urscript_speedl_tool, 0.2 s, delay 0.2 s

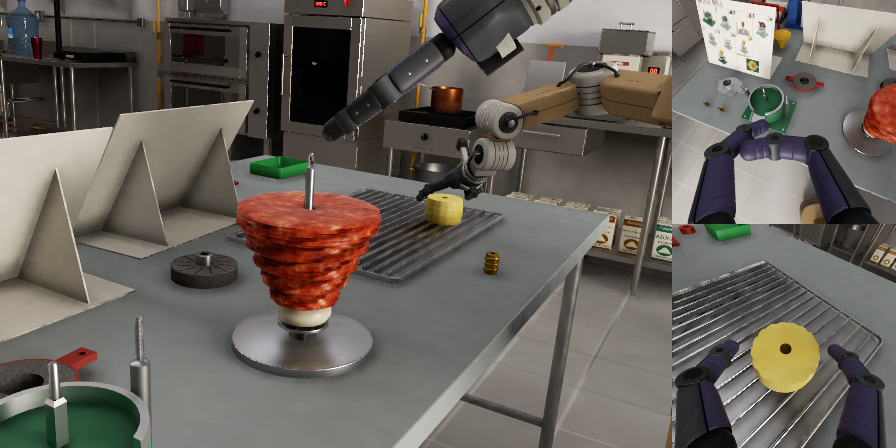R 274 352 1512, -23 57 79, 96 0 28, 105, tips 0 -61 146, 0 60 147. L 11 64 513, -75 66 12, 15 0 99, 0, tips 0 -29 105, 0 -25 146. Base. Camera 1267, 2 27 96, 100 -6 0

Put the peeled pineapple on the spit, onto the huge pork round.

speedl(in_tool([-0.016, 0.000, 0.013, 0.00, 0.00, 0.00]), a=5) # right
rq_move(42) # right
set_thumb([0.000, 0.000, 0.000]) # right
set_index([0.000, 0.000, 0.000]) # right
speedl(in_tool([0.000, 0.000, 0.000, 0.00, 0.00, 0.00]), a=5) # left
rq_move(255) # left
set_thumb([0.000, 0.000, 0.000]) # left
set_index([0.000, 0.000, 0.000]) # left
set_base([0.000, 0.000, 0.00])
